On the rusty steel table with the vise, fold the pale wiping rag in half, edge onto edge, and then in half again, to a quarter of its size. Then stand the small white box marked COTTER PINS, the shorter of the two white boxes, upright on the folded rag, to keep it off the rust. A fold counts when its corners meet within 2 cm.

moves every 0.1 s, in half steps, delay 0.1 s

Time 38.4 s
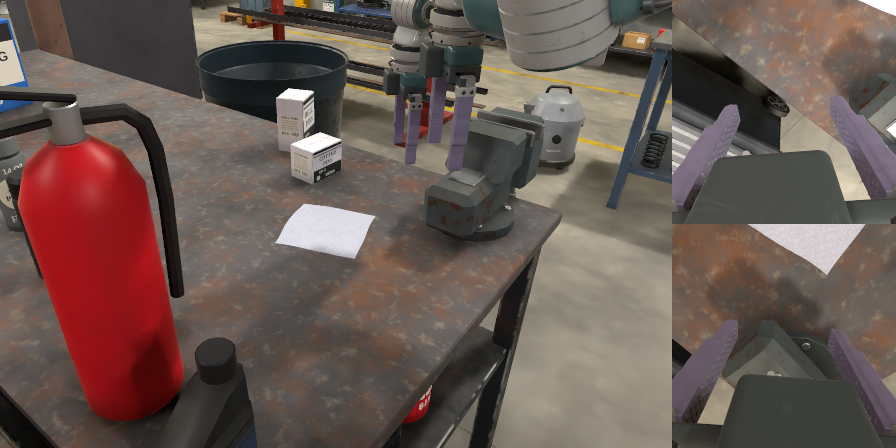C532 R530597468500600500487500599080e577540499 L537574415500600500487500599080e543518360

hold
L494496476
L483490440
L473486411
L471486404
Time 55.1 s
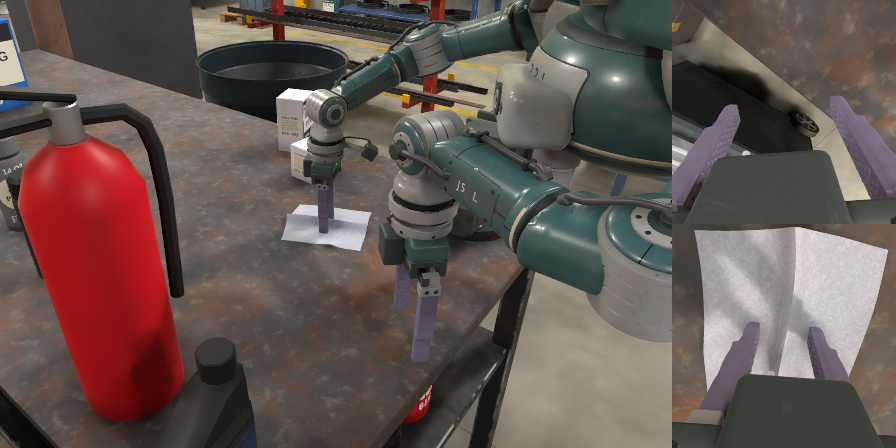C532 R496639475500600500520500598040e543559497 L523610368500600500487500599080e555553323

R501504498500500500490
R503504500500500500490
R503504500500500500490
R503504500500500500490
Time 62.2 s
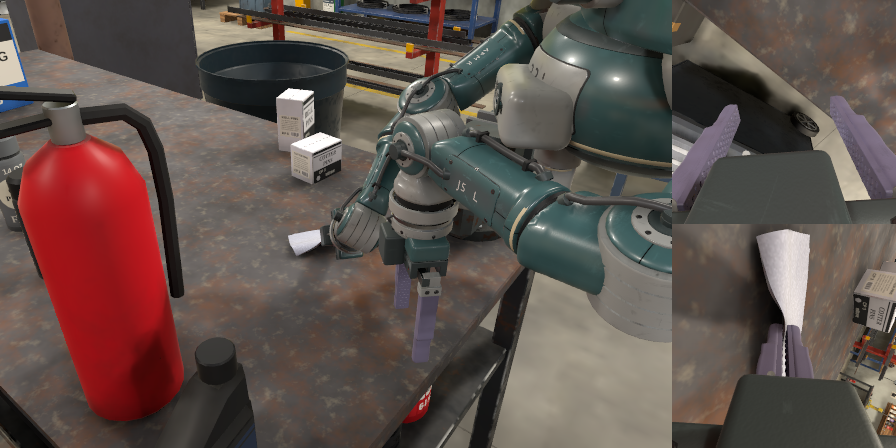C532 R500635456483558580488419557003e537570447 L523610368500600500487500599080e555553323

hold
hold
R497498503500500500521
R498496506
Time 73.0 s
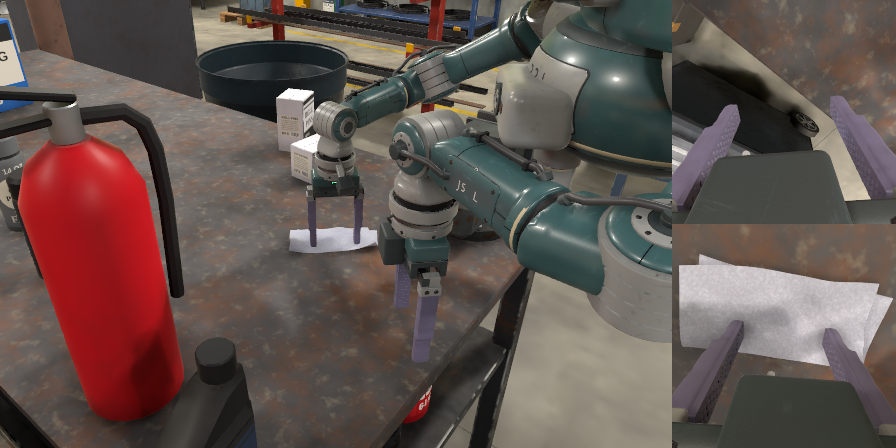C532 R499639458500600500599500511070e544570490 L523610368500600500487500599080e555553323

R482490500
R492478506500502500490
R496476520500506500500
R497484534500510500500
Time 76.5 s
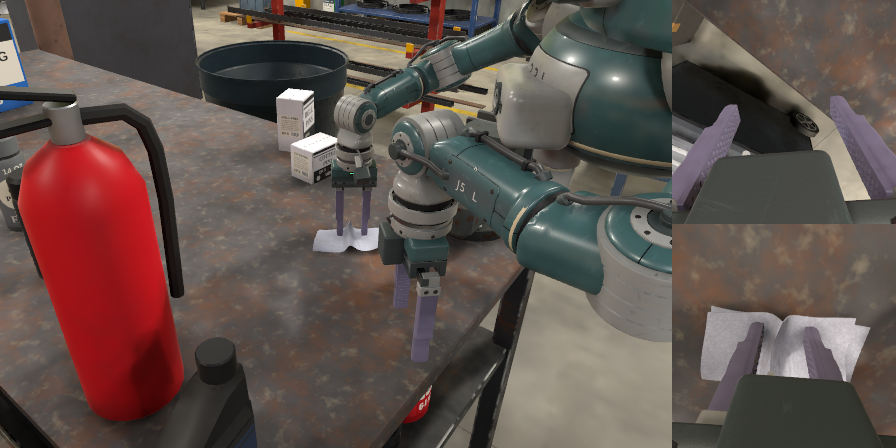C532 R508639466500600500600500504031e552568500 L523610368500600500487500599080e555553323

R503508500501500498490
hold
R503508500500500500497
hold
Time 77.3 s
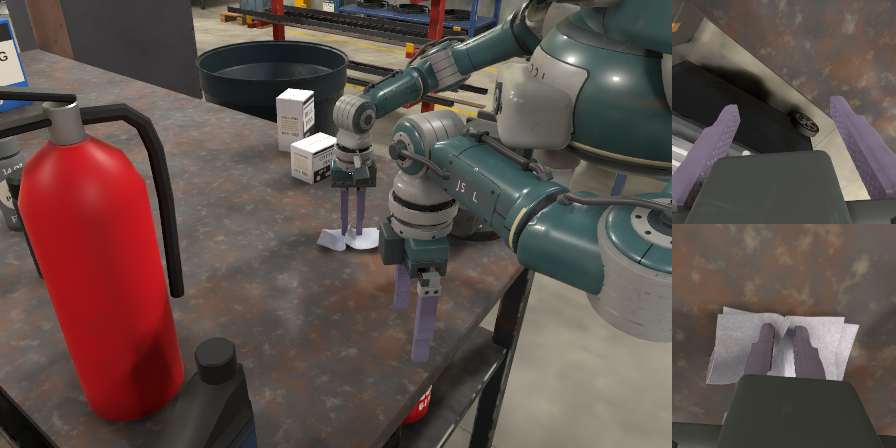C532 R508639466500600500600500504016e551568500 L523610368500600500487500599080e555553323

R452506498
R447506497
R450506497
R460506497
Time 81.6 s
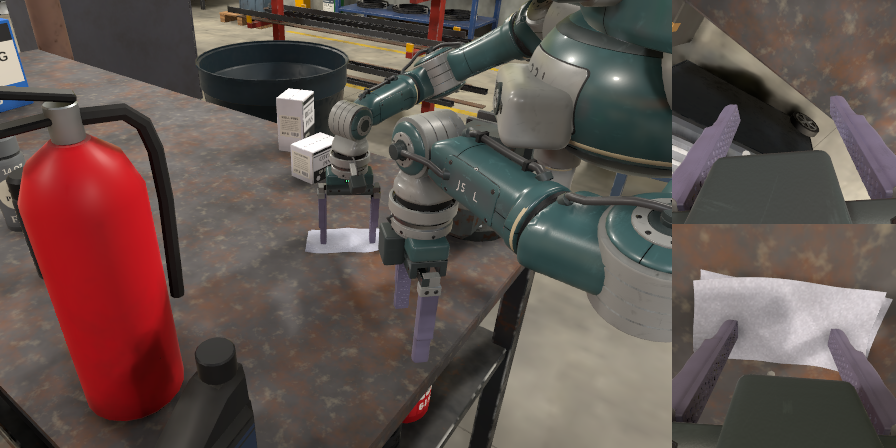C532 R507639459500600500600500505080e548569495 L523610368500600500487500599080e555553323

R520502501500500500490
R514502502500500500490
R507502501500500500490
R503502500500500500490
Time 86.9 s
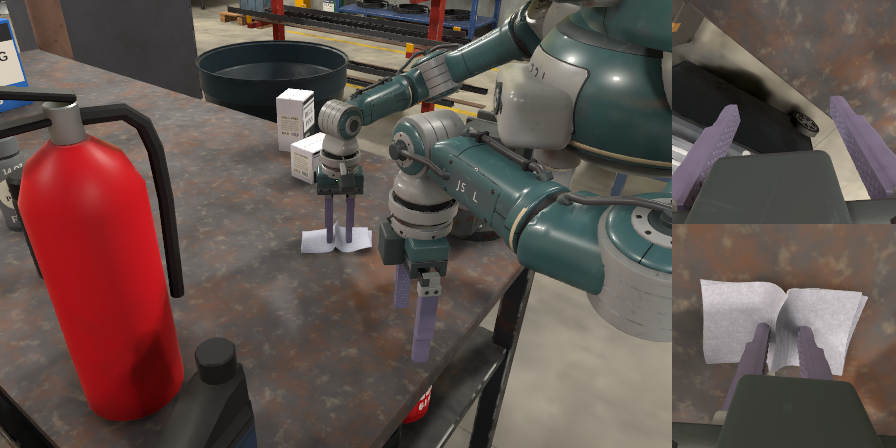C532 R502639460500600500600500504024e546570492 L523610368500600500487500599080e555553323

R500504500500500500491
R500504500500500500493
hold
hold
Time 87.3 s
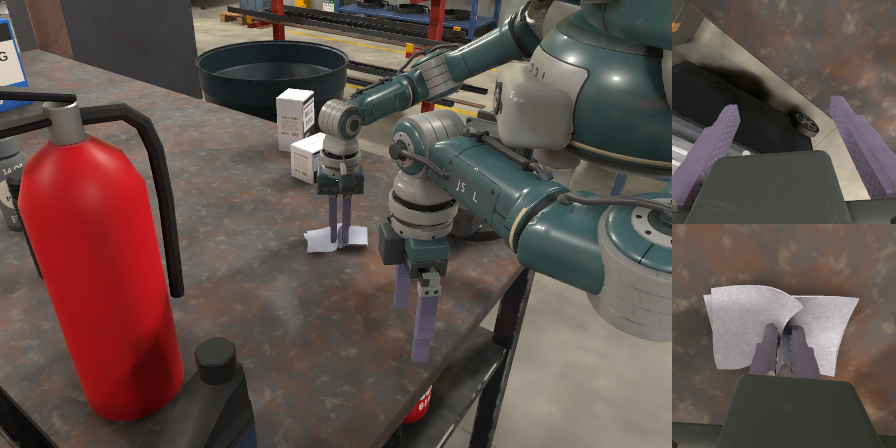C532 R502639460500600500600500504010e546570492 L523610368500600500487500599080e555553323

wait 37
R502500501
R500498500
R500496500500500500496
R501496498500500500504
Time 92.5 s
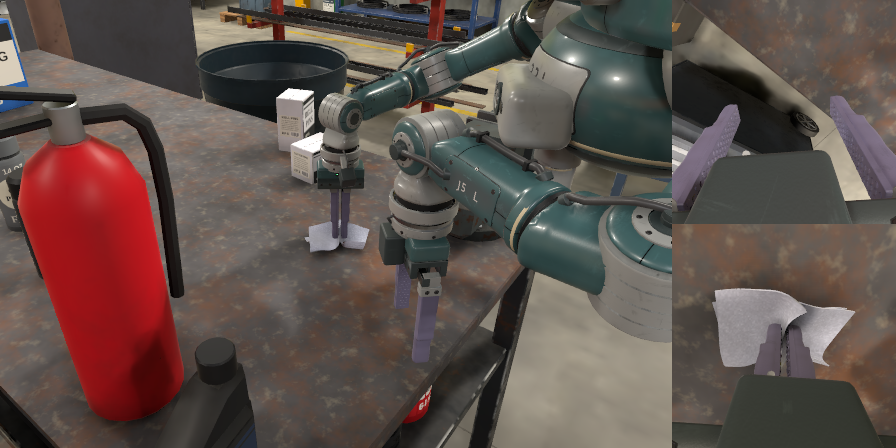C532 R502635460500600500600500504004e546569493 L523610368500600500487500599080e555553323

R497440500497490503500
R490450499492466512500
R481466497486440522500
R477480496482426527500
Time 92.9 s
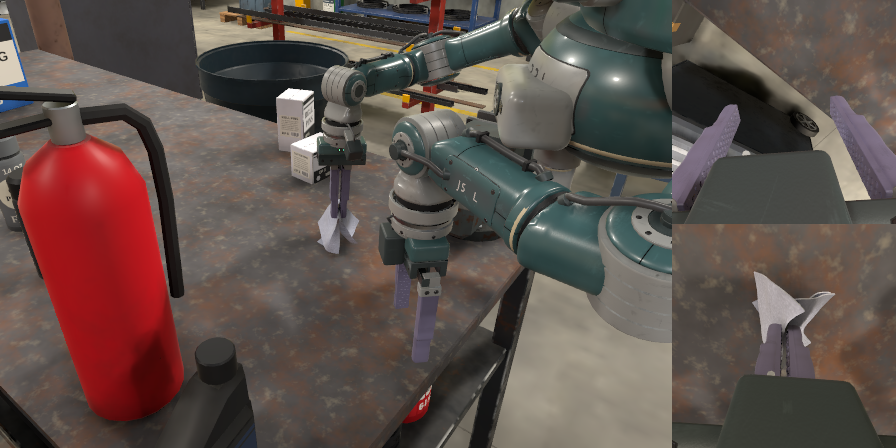C532 R501624459495600496598506518004e546564497 L523610368500600500487500599080e555553323

R477488496481422528500
R480494496481424528500
R481496494480426530500
R484498494476434532500
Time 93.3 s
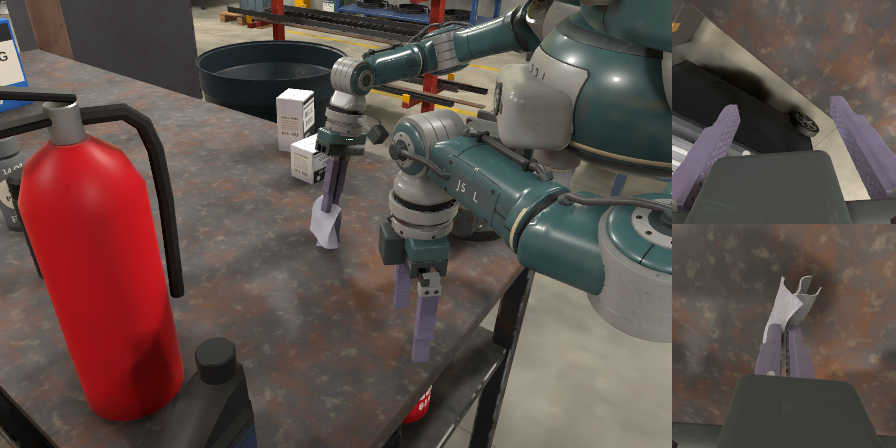C532 R496622458482595475570530565004e553561505 L523610368500600500487500599080e555553323

R485498495467442535500
R490500497458458537500
R494502498449474538500
R497502500446488535500
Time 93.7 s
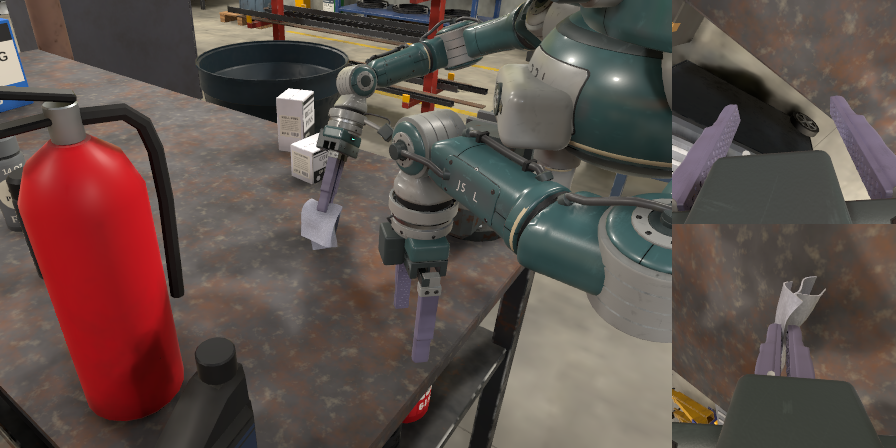C532 R494622458474582449541557571004e559560509 L523610368500600500487500599080e555553323

R497502503446498533500
R497500503462502523500
hold
hold
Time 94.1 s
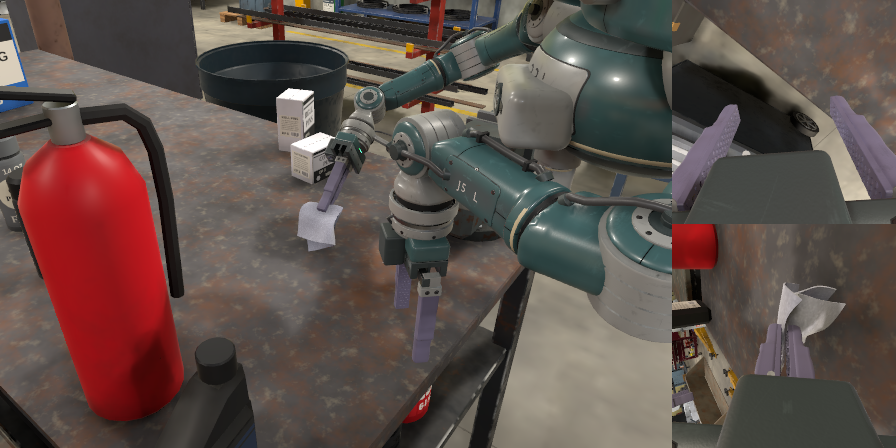C532 R494622458462558428527582551004e567565511 L523610368500600500487500599080e555553323

hold
hold
hold
hold
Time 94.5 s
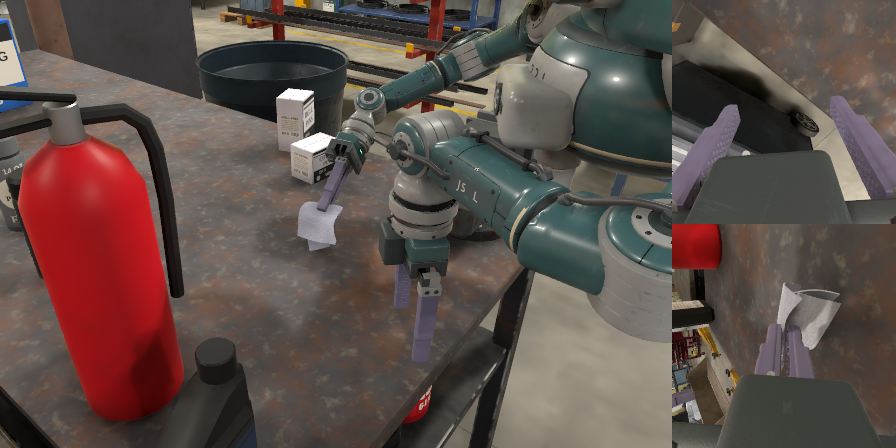C532 R494622458462557428527582551004e567565510 L523610368500600500487500599080e555553323

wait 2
R507512514
R513522527
R522530539
R523528544
R525526548
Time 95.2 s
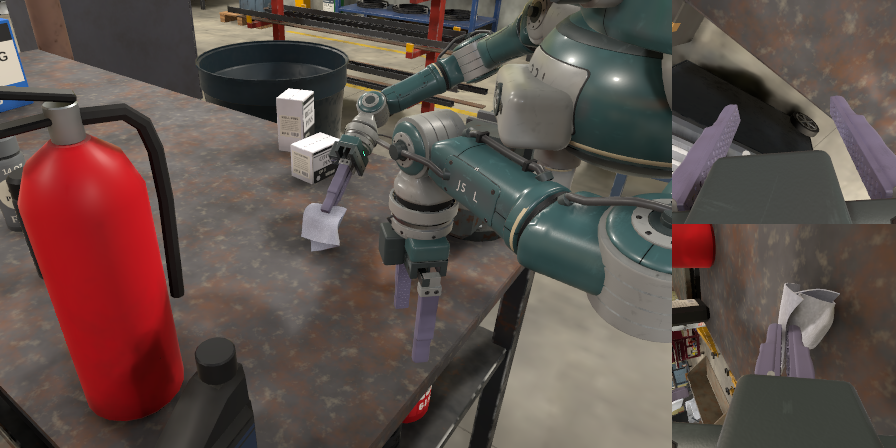C532 R496625462462557427527582551004e569566510 L523610368500600500487500599080e555553323

R525524548
R523522546
R523520544
R522520542
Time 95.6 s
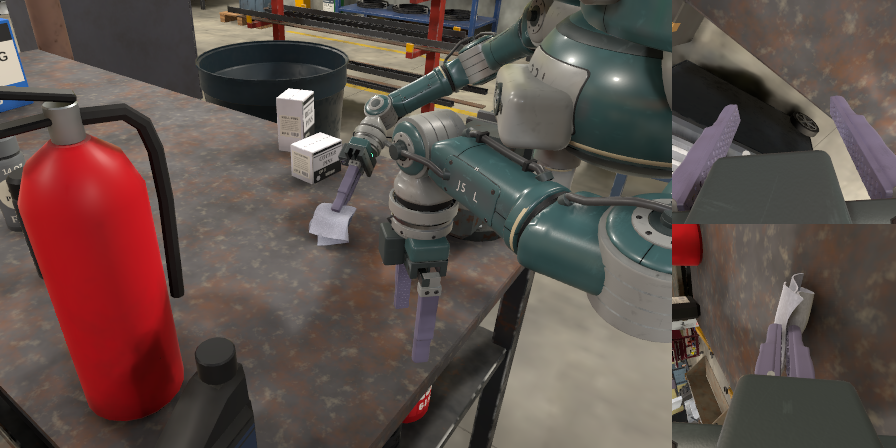C532 R501630471462557427527582551004e572567511 L523610368500600500487500599080e555553323

R523520541
R520520541
R520518538
R513512524
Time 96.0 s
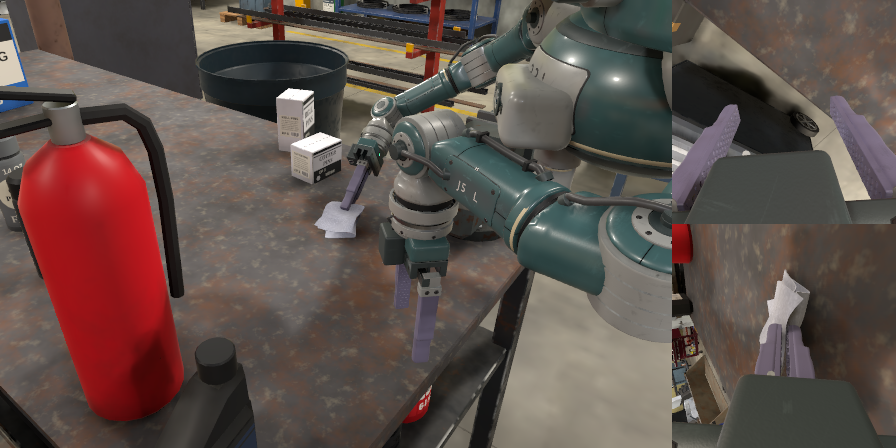C532 R505634480462557427527582551004e573569510 L523610368500600500487500599080e555553323

hold
hold
hold
R489478501504498498500e494476513
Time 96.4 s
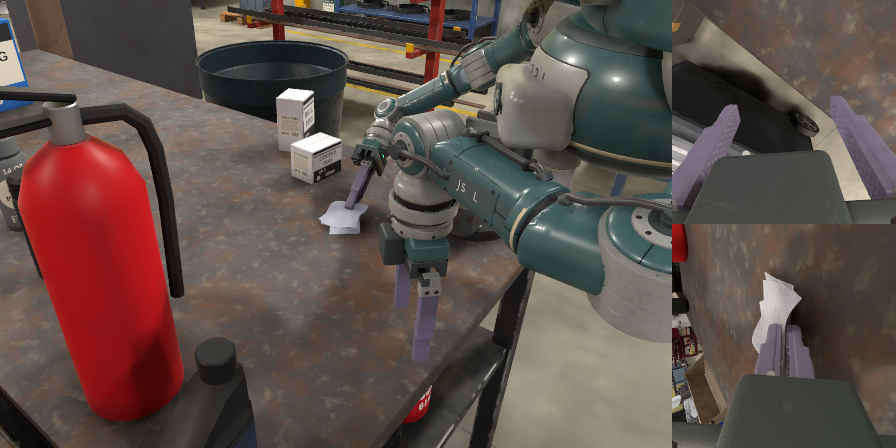C532 R507635483462557428527582551004e573570510 L523610368500600500487500599080e555553323

R479458497510496495500
R470446495523490488500
R470450492536482486500
R471456494548474483500
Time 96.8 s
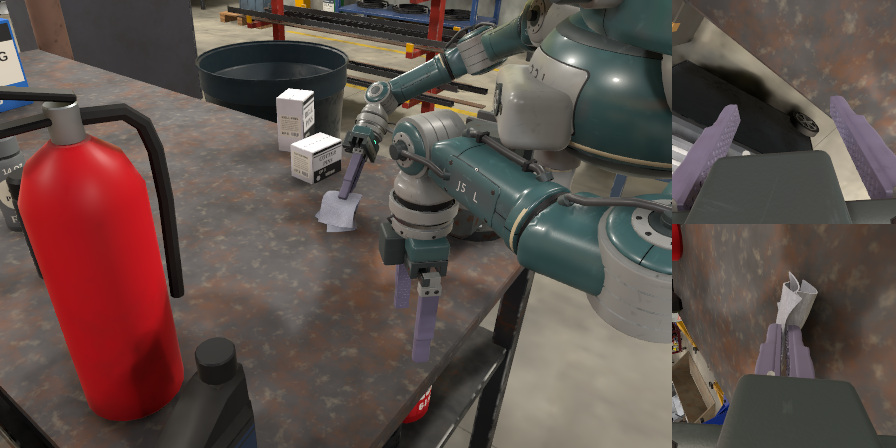C532 R503628482468566432528575560004e571563513 L523610368500600500487500599080e555553323

R474466496555468482500
R476478500558462484500
R479488500559458490500
R482494500556454496500
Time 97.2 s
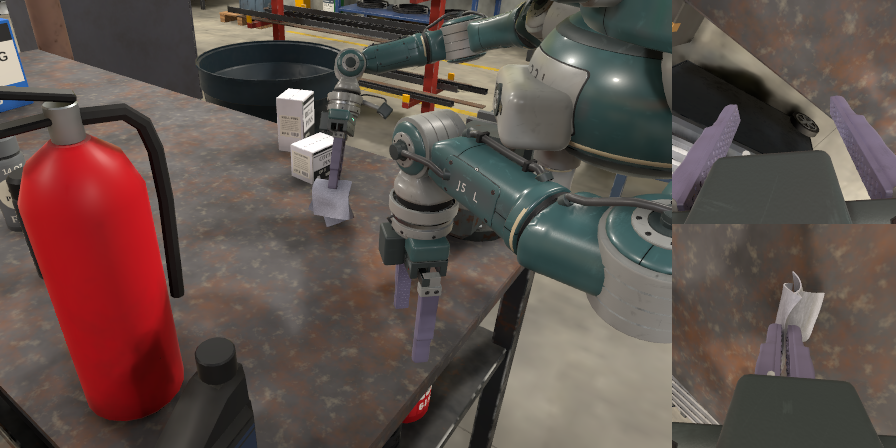C532 R498622481489589456518545587004e561558511 L523610368500600500487500599080e555553323

R483498498555452500500
R482500500555450500500
R483500501550454500500
R489498501534470500500
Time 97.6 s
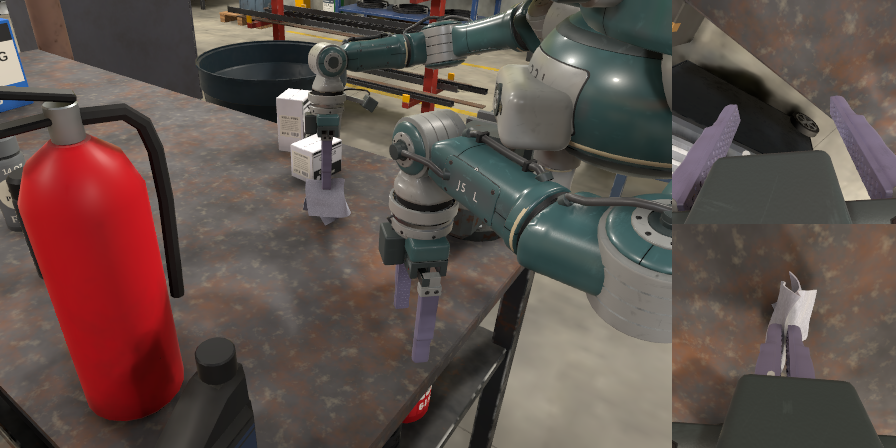C532 R495622481500599489488510599004e550559504 L523610368500600500487500599080e555553323

hold
hold
hold
hold
R499502502502500501500
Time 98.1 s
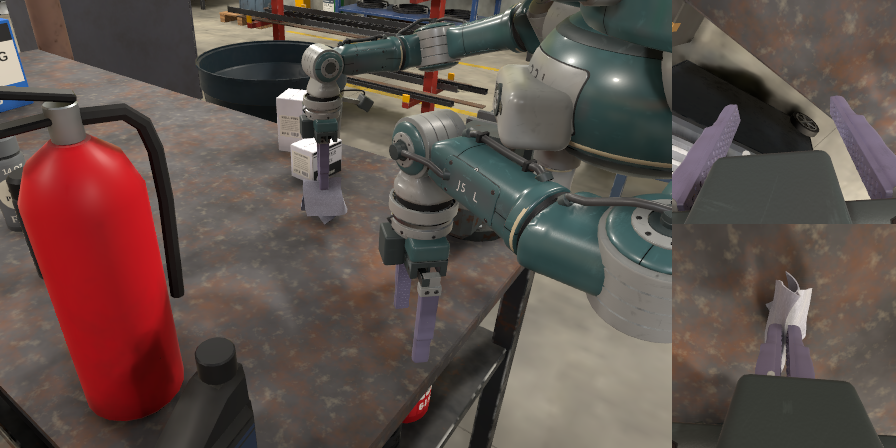C532 R494621481500600500479500598004e546559501 L523610368500600500487500599080e555553323

R499502510508498507500
R502502520515498513500
R502502525521498515500
R502504525524500515500
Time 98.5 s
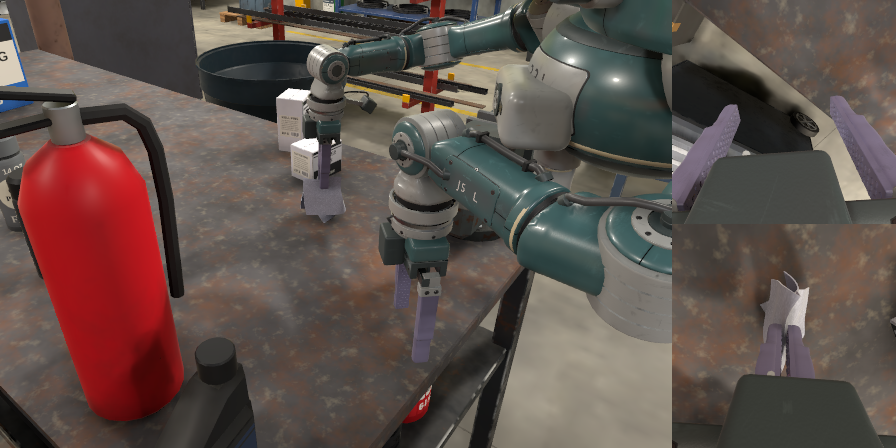C532 R494622484494600506478492597004e548559502 L523610368500600500487500599080e555553323

R499504526524500515500
R501506527524498515500
R501504527524498515500
R502504525522498514500
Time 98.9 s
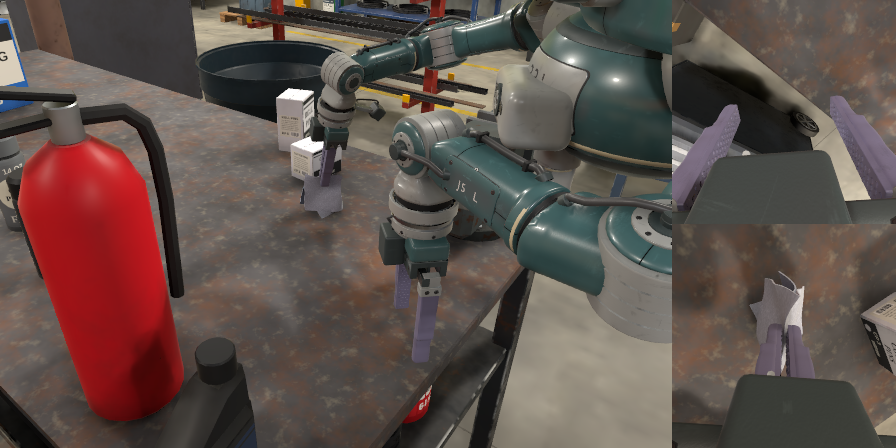C532 R494623489484596522479475594004e550559504 L523610368500600500487500599080e555553323

R500502516513498509500
R501502508
hold
R500500500
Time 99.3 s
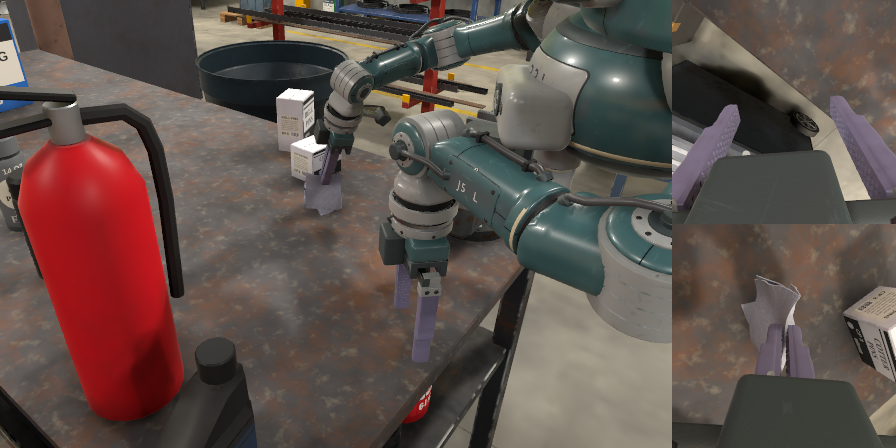C532 R494623491479593530480466592004e552559505 L523610368500600500487500599080e555553323

hold
hold
R484502515500498506500
R472502529499496510500
R483502533500496516500
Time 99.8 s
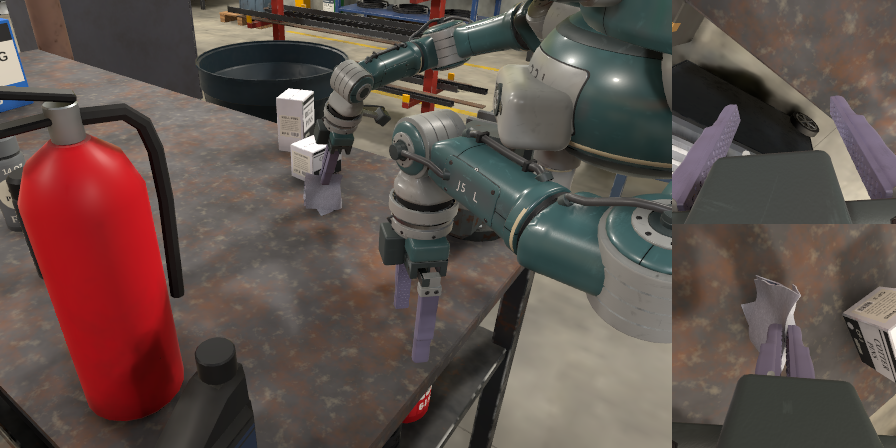C532 R494623492478593529480466592004e552559505 L523610368500600500487500599080e555553323

R506500521500494516500
R525500514501494517500
R529500512503494515500
R531504510504496511500
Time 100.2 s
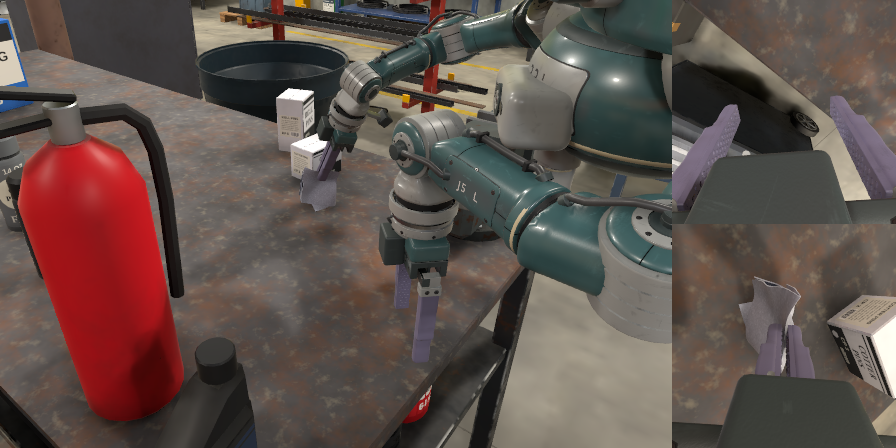C532 R493623497468590529480464591004e558557510 L523610368500600500487500599080e555553323

R530508508506498508500
R527510505507498504500
R529512503506500502500
R524512502
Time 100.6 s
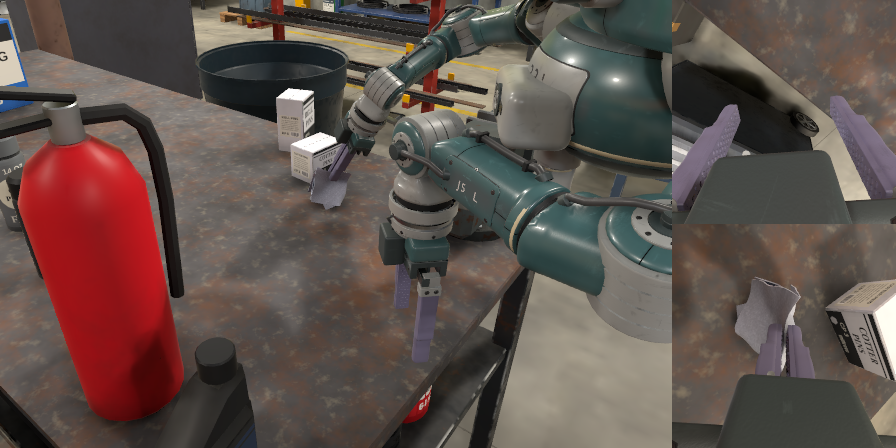C532 R499624498461587531480459589004e563554513 L523610368500600500487500599080e555553323

R520510501
R511506502501500498500
hold
hold
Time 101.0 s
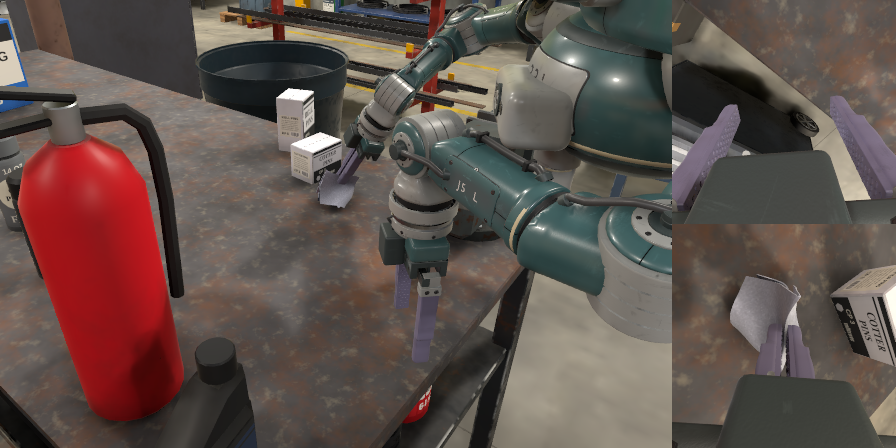C532 R503626499461586532481458589004e564554514 L523610368500600500487500599080e555553323

hold
hold
R502508501499500502500
R505516504496498502500
R507522504492498501500
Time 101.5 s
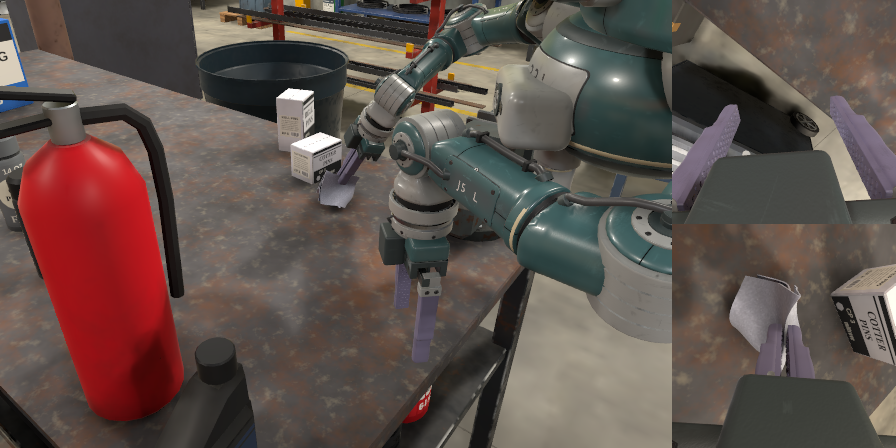C532 R503627499461586532481458589004e564554514 L523610368500600500487500599080e555553323

R507522504486498501500
R507522501480500499500
R507520501477500499500
R505512497483498498500
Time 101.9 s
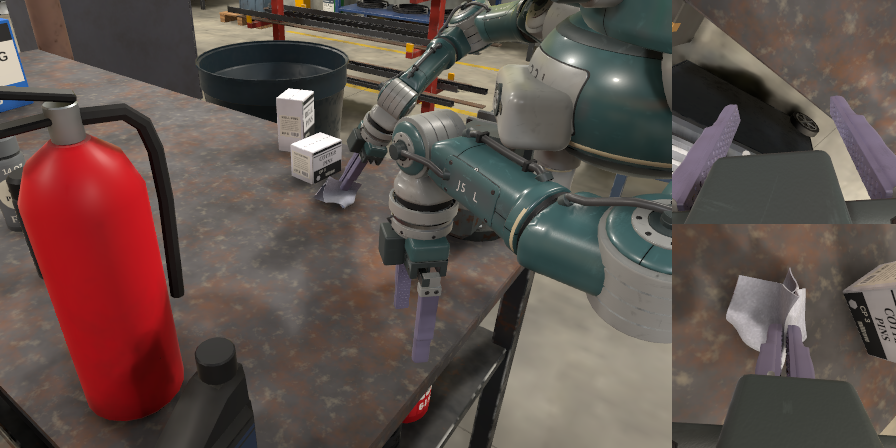C532 R504631500461588525480465592004e567552515 L523610368500600500487500599080e555553323

hold
hold
hold
R494506500492502491500
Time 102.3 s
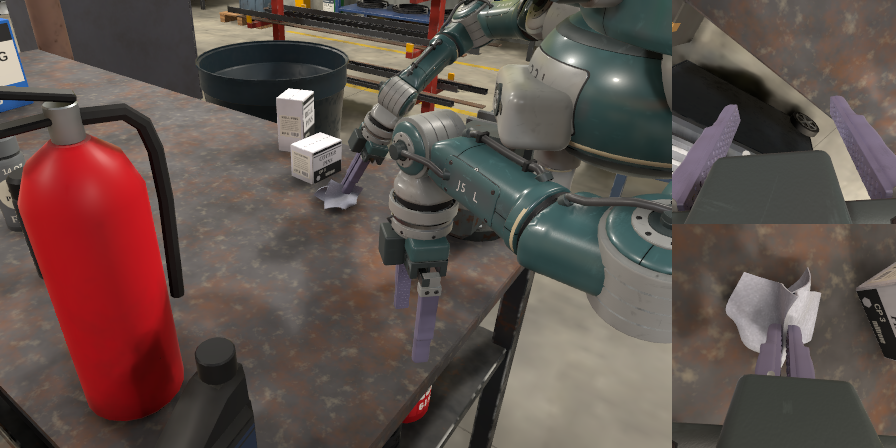C532 R505632499461590518479473594004e568551516 L523610368500600500487500599080e555553323

R489514498485504484500
R483516496481504479500
R482514493483504477500
R482512493484502476500
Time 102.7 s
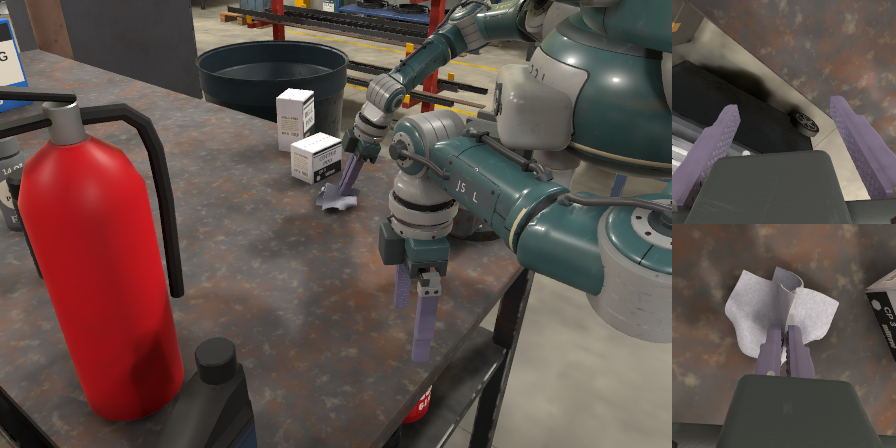C532 R503634499469594511479482596005e566552515 L523610368500600500487500599080e555553323

R482514493485502474500
R485514493487502473500
R487512491488502474500
R491508492493500484500
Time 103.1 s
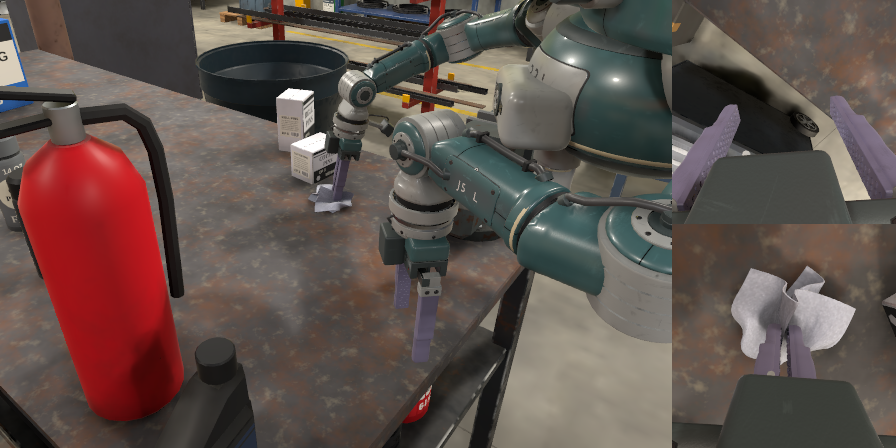C532 R500637498486599502478495598006e559558510 L523610368500600500487500599080e555553323

hold
hold
hold
hold
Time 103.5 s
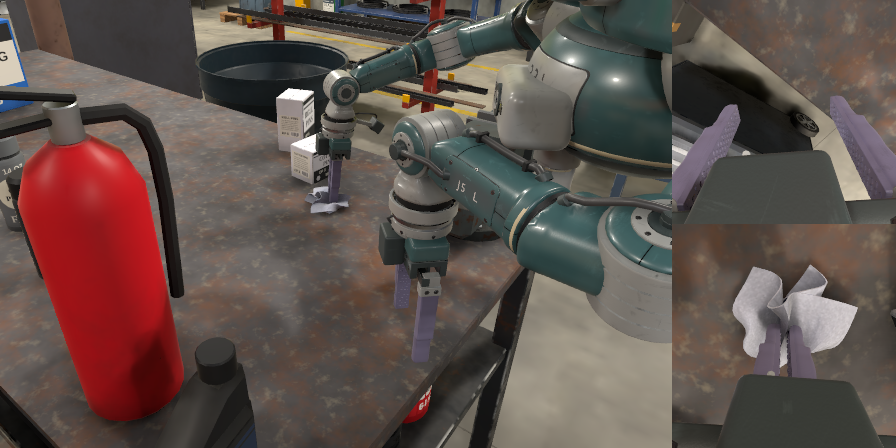C532 R499637497493600498478500598006e555560507 L523610368500600500487500599080e555553323

R503496497
R502486491
R501486480e497488503
R500490469
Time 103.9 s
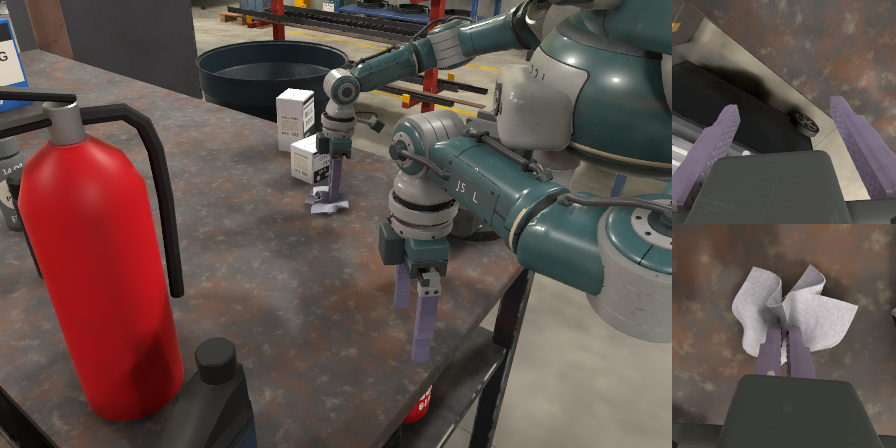C532 R499636496493600498478500598005e555559507 L523610368500600500487500599080e555553323

R500494457
R501498453
R500500450
R502500449500500497500
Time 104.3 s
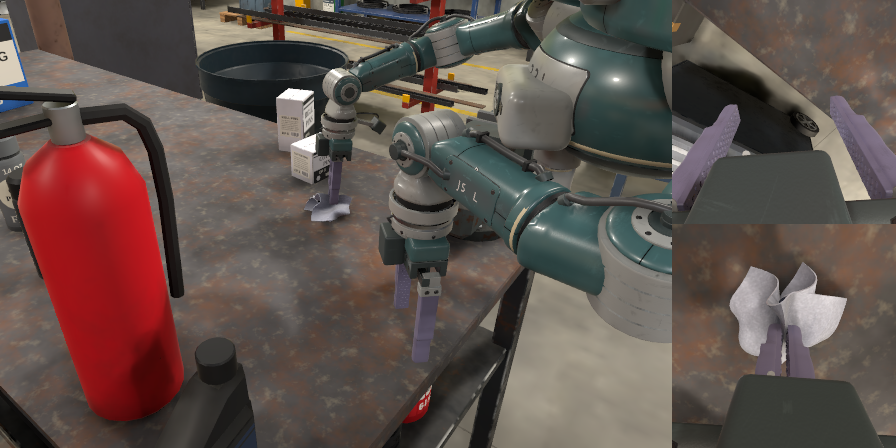C532 R499635489493600499478500598004e553559507 L523610368500600500487500599080e555553323

R500500448
R499502446500500497500
R497502445
R499502446500500497500
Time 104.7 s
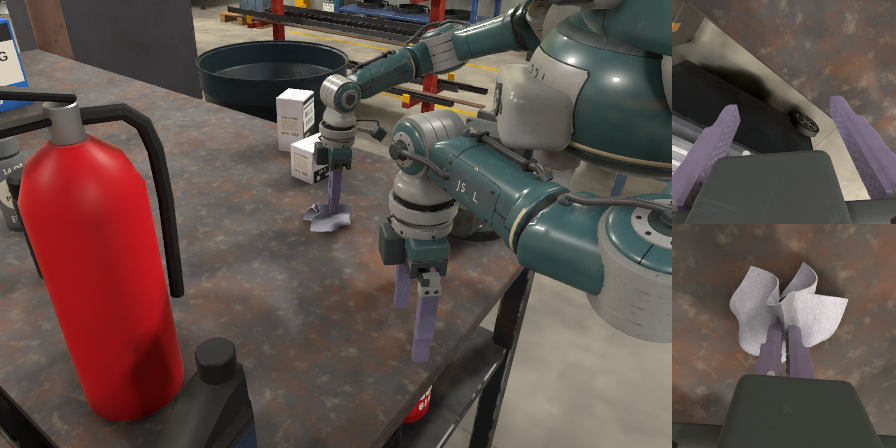C532 R499635479495600499478500598004e550561503 L523610368500600500487500599080e555553323

R499500446
R500502448500500497500
R500502466
hold
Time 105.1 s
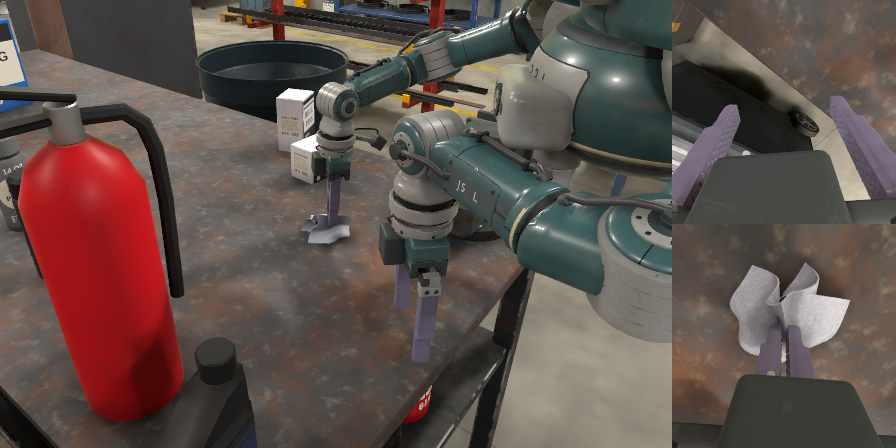C532 R499635468496600499478500598004e547563498 L523610368500600500487500599080e555553323

hold
R500500500500500500500
hold
R501504498501500498500
R500512500501500496500
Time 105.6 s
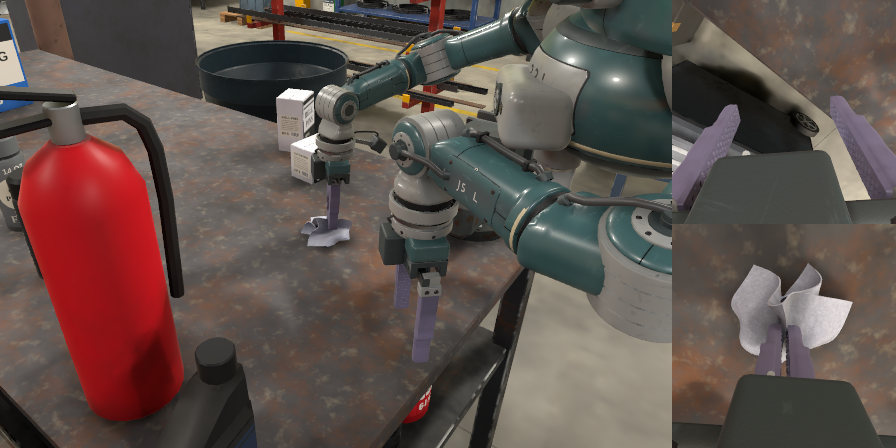C532 R499635467496600499478500598004e546564497 L523610368500600500487500599080e555553323

R500514500501500496500
R500512500501500496500
R500506500500500497540
R500504500500500497540
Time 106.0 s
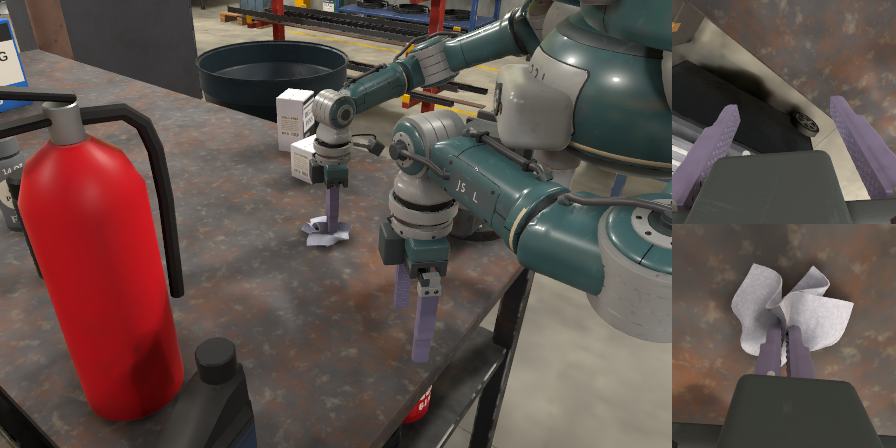C532 R499637467499600500478500598005e545565496 L523610368500600500487500599080e555553323

R500502500500500500540
R500502500500500500540
R500502500500500500540
R499502502500500500540
